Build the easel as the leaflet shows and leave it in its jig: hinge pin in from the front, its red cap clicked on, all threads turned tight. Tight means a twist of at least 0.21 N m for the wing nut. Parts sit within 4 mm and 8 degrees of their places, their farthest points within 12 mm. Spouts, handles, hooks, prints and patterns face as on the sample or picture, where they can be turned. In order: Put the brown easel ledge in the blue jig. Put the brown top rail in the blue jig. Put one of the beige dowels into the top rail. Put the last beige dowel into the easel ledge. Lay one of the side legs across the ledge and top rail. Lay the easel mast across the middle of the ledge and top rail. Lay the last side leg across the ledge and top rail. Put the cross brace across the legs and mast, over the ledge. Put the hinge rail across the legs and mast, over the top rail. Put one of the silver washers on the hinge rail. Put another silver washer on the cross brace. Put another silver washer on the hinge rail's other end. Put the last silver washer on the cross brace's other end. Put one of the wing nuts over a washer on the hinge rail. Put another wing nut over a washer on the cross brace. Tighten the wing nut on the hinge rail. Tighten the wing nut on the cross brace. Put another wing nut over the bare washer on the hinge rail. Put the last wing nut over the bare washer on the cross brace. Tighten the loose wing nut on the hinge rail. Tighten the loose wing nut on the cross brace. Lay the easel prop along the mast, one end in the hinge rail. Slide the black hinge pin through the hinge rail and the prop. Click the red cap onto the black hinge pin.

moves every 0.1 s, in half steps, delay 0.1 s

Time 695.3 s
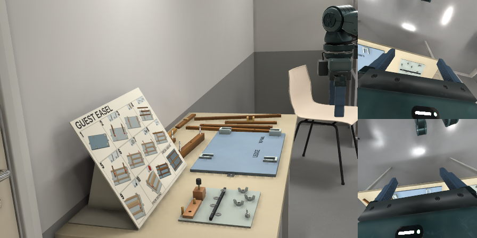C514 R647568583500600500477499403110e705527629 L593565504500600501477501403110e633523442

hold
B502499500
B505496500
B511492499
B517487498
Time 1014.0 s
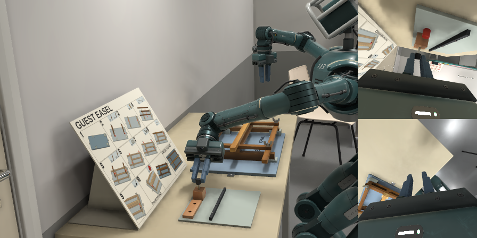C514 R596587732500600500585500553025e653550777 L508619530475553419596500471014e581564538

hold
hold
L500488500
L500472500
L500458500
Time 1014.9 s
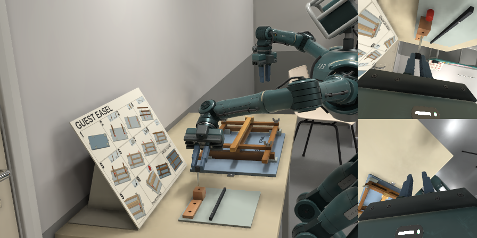C514 R596587732500600500585500553025e653550777 L508607531476554419596500471013e584561536

L520464545512486496500
L533482572521478496500
L542498593528470494500
L546504603533466494500e470482535
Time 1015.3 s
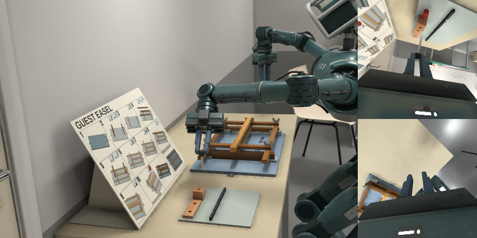C514 R596587732500600500585500553025e653550777 L515601545489566426599501486013e579558541

L549506608534466497500e474470537
L549506608532466500500e482464534
L549506608534466501500e485464531
L547506608535466504500e490472524
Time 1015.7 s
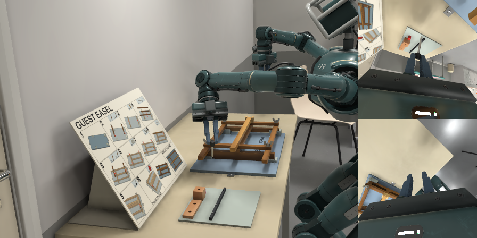C514 R596587732500600500585500553025e653550777 L525602569506582444599500511013e575551548

L546506610534466505500e493482517
L548506610534464507500
L550506609533464509500
L552506605532466511500
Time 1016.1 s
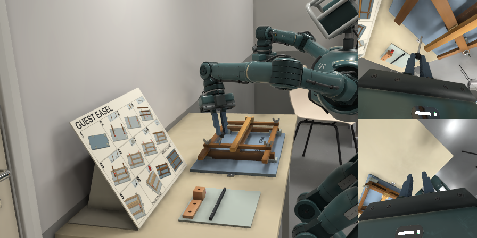C514 R596587732500600500585500553025e653550777 L535602592512594467593500536013e574549551

L553504604531466513500
L555502603530466517500
L558502601529468518500e504488502
L561502599529468518500e500494504
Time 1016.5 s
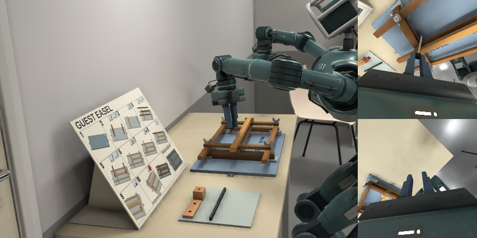C514 R596587732500600500585500553025e653550777 L545603611507599488584501554013e574548551

L563502595527468520500
L564502593526468521500
L564500591524468521500
L564500591523468522500
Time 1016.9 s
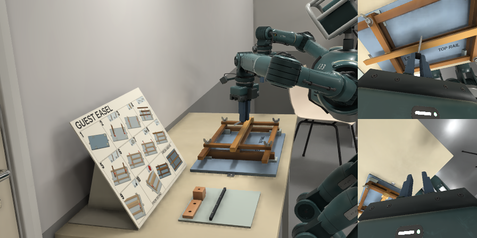C514 R596587732500600500585500553025e653550777 L560603634490599508567501574013e572546556

L563500588521468524500
L563498588520470525500e483446590
R500500500 L562498586517470526500
L563498584515468528500
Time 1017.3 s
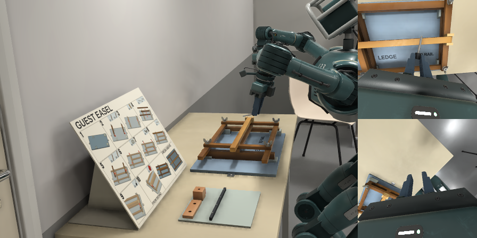C514 R595587732500600500585500553025e653550777 L572602651472595516551501586013e568535575

L560502581515468528500
L549520565512474522500
L535540547509482515500
L518540525
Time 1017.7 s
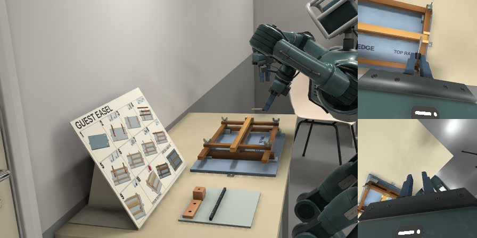C514 R596587732500600500585500553025e653550777 L583605666452586516532501595013e570528604

L506528507501498503500
L501518498
L500510500
L500504500e504496502
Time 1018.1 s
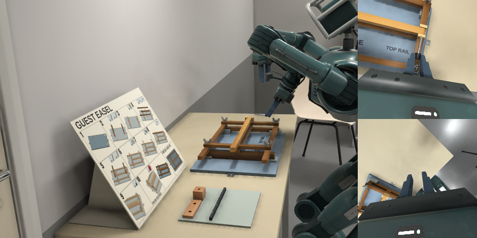C514 R595587732500600500585500553025e653550777 L585611668449585516530500595013e569530609

L500502500
hold
hold
hold
L500510500
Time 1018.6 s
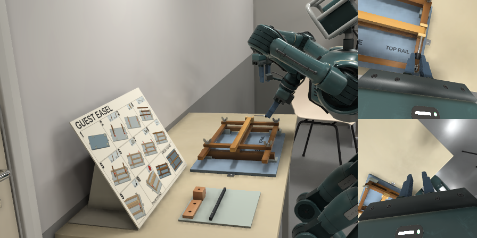C514 R595587732500600500585500553025e653550777 L585611668450585516530500595013e570530609

L502518501
L502518501
L500512500
L496508500
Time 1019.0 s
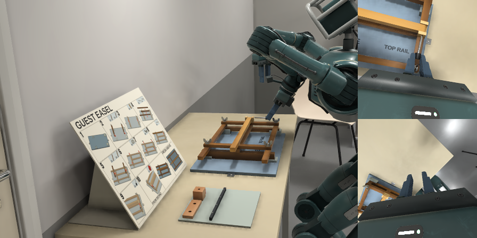C514 R596587732500600500585500553025e653550777 L585614668450585516530500595013e569531611

L492504503
L492500503
L493498501
L496500500
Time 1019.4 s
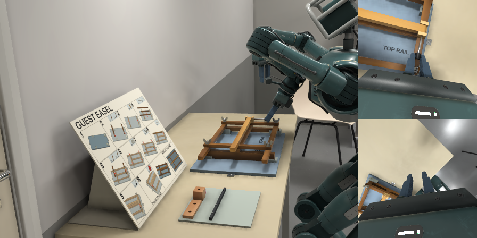C514 R596587732500600500585500553025e653550777 L583615669450585516530500595013e569532610

hold
hold
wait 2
L497500501
L492500503
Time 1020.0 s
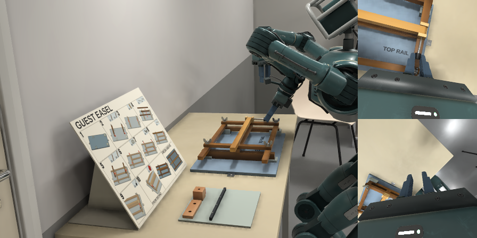C514 R596587732500600500585500553025e653550777 L583615669450585516530500595013e569532610

L490500504
L490500503
hold
hold
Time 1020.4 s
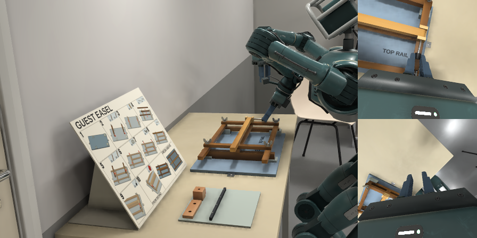C514 R596587732500600500585500553025e653550777 L581615670450585516530500595013e568532609

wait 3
L490500504
L478500506
L470500509
L470500509
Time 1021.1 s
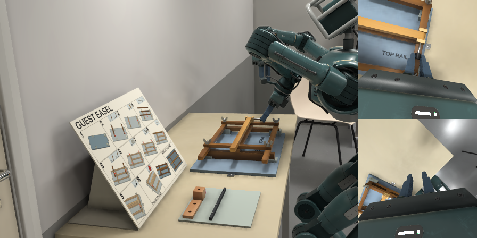C514 R595587732500600500585500553025e653550777 L578615670450585516530500595013e567533608

L475500507
L483500506
hold
hold
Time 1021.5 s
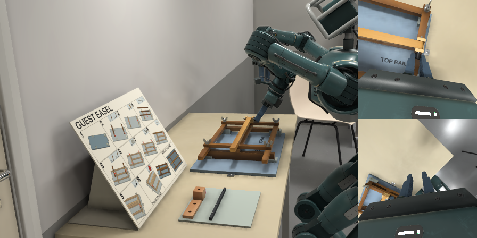C514 R596587732500600500585500553025e653550777 L573615672450585516530500595013e567534607

hold
L500500500500500500510
L500500500500500500508
hold
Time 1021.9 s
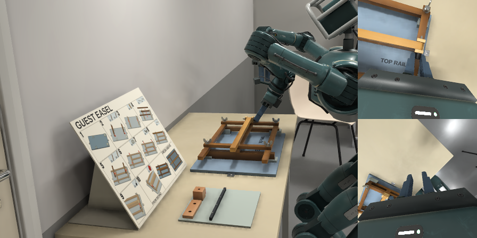C514 R596587732500600500585500553025e653550777 L573615672449585516530500595021e567534607

hold
hold
hold
L507490499
L513476495e509480493
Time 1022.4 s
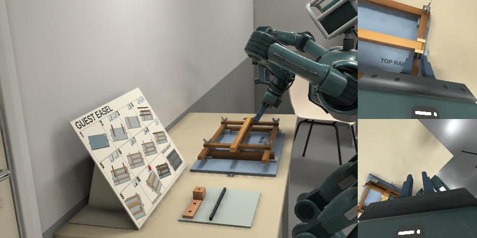C514 R595587732500600500585500553025e653550777 L574614672450585516530500595021e567534606

L518460482500504496500e512472470
L517452468497508490507
L497466445492520482500
L471488423489530474500
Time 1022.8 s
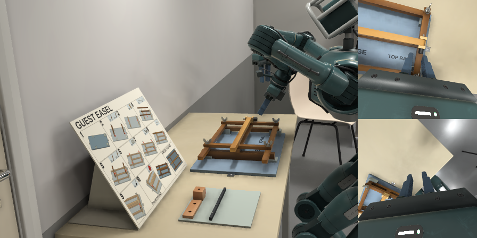C514 R596587732500600500585500553025e653550777 L576606665457589517537500593028e568530593

L458502412484536470500
L455504408482536471500
L455504408481536473500
L454502408478538474500
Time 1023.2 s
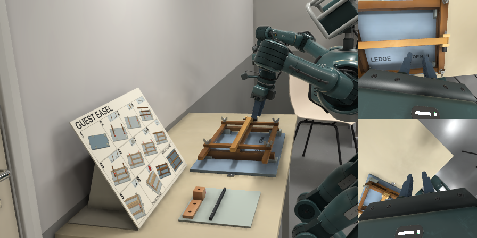C514 R596587732500600500585500553025e653550777 L566606643484598513563500578028e569541564

L454502408476538475500e521530437
R500500500 L454502406475538477500e520522452
L452500405474538479500e515514467
L451500404471538482500e508512480
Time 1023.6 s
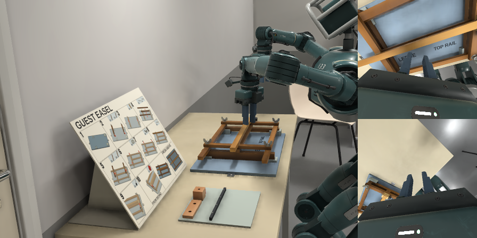C514 R596587732500600500585500553025e653550777 L556607622503600497582499558028e573547553

L449500403470536483500e505510489
L449500403469536485500
L447498403469538487500
L445496402468538489500
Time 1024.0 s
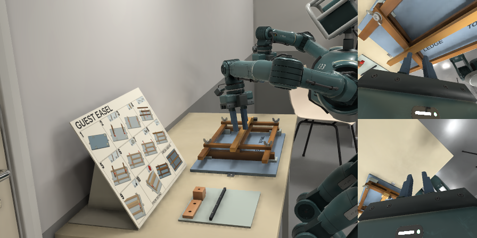C514 R596587732500600500585500553025e653550777 L545607601511596474594499534028e574549550

L442496403464538492500
L442498403466538495500e499498502
L442496403465538496500e504496495
L441494402463538500500e507496492
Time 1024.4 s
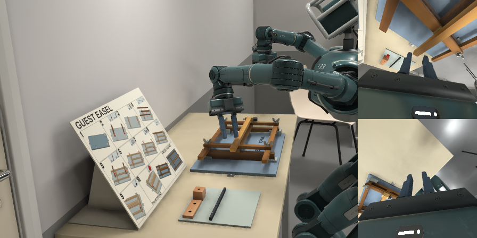C514 R595587732500600500585500553025e653550777 L534606580505586449600499508028e575550549

L438494403464538503500
L437494405465538505500
L435496406465538507500
L437502412467538508500
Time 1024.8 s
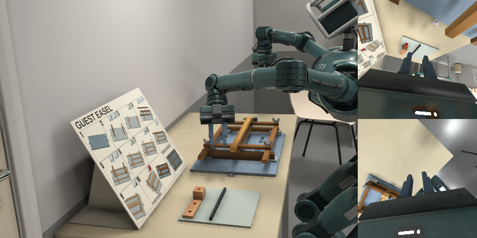C514 R596587732500600500585500553025e653550777 L523606562490573432599499485028e578551545

L451534435475528507500
L469568459484518507500e497538490
L478580465e496552490
L482570460e501546487
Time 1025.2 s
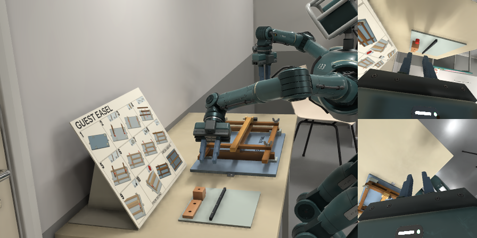C514 R595587732500600500585500553025e653550777 L515620549478563426596499471028e578559542

L487546464e505530489
L490526477e502518494
L494510489e505512493
L499502497500502500500e501506498
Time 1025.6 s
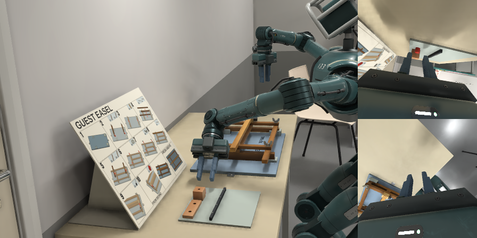C514 R595587732500600500585500553025e653550777 L513625544477563426596500471028e579563540

Le500500500
L499500502
hold
hold
hold
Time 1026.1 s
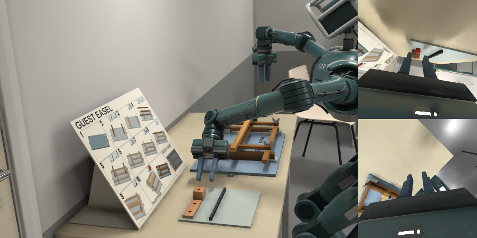C514 R596587732500600500585500553025e653550777 L513625544477563426595500470028e579563540

L499504493
L495510485
L492518477
L491522475
L494520478e505516493
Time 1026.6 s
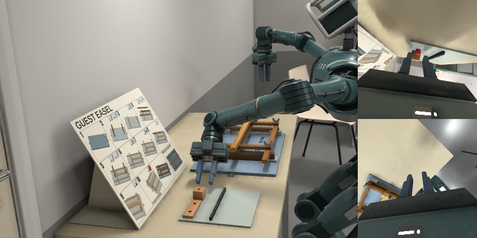C514 R596587732500600500585500553025e653550777 L512627541477563426595500470028e579565540

L494514483e505516493
L497508490
hold
hold
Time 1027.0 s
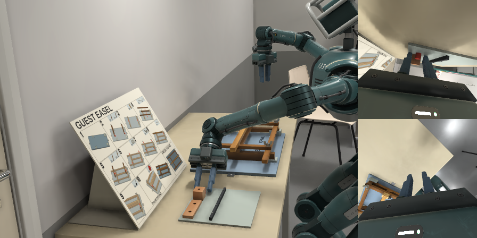C514 R596587732500600500585500553025e653550777 L511630538477563426595500470028e580567539

L500500500502500501472
hold
hold
hold
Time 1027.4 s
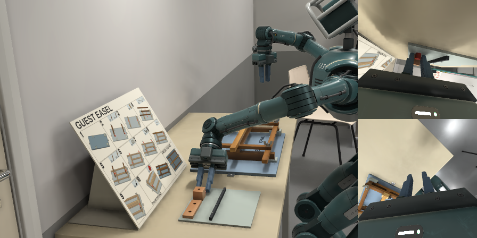C514 R596587732500600500585500553025e653550777 L511630538477563426595500470014e580567539

hold
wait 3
R497502492500480500476 L500488500
R496504483500458500500 L500472500
R494506472500438500500 L500448500
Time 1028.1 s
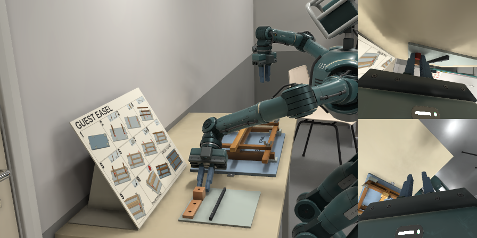C514 R595588731500600500579500561015e651550777 L511628538477563426595500470014e581566538

R492508467500422500500 L501430503
R491510464500414500500 L502422512503504499500
R491510464498414499500 L506426528508510497500
R491510464498414499500e470498488 L513446559517520494500
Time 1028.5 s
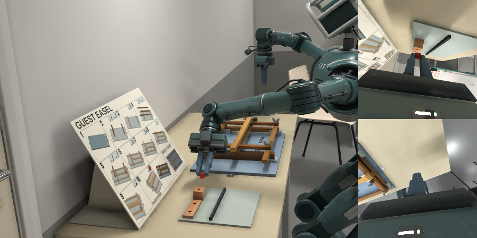C514 R593590723500600500526500597000e645550775 L512612541475566429594500466014e584563536

R489508463500412500500e469496487 L518470589525532493500
R492508462500412500500e467500486 L520490603528538490500
R492510462498412499500e466506488 L523500609529538486500
R491510464498412499500e467506486 L524506609531538482500
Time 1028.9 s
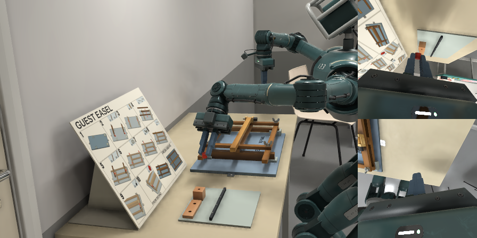C514 R592592715500600500462500592000e638550773 L516608561464580451583503444014e586561534

R489510463500412500500 L526504612529538482500
R491510464500412500500 L528504611528540479500e488484513
R491508464500412500500 L528504611528538479500
R491508464498412499500 L529502609527538476500
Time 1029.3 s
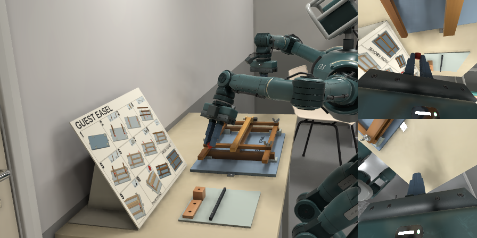C514 R590593708500600501418500557000e630552769 L521608582466591476567505426014e584559537

R490510461498412499500 L531504610523538475500
R491510464500412500500 L532502608522538472500
R491508464500412500500e466506477 L532500608522536472500
R491510464500412500500e468508478 L532500606520536472500
